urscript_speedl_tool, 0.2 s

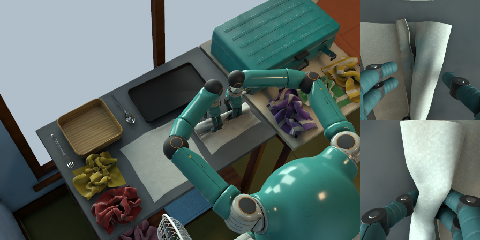R 264 1666 1062, 2 100 -5, 52 -6 -85, 0, tips 0 -7 146, 12 11 146, -12 8 148. L 166 1638 999, 2 100 -4, -52 5 85, 58, tips 0 38 145, 12 -37 147, -12 -37 146. Base. Camera 2466, 2 85 52, 100 -2 0

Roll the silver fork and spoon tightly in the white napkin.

speedl(in_tool([0.000, 0.000, 0.000, 0.00, 0.00, 0.00]), a=5) # right
rq_move(255) # right
set_thumb([0.000, 0.000, 0.000]) # right
set_index([0.000, 0.000, 0.000]) # right
set_middle([0.000, 0.000, 0.000]) # right
speedl(in_tool([0.001, 0.023, 0.033, -0.02, -0.01, 0.00]), a=5) # left
rq_move(148) # left
set_thumb([0.000, 0.016, 0.002]) # left
set_index([0.000, -0.007, 0.002]) # left
set_middle([0.000, -0.009, 0.005]) # left
set_base([0.000, 0.000, 0.00])
